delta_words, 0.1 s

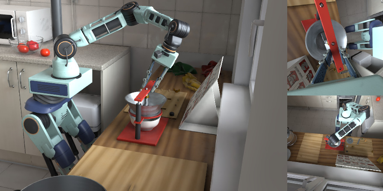R 41 459 1385, -39 91 11, -88 -40 25, 30. Base. Camera 663, 1 34 94, 100 -3 0

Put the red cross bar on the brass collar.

R down 9 tipaway 0 close 8 B500500500
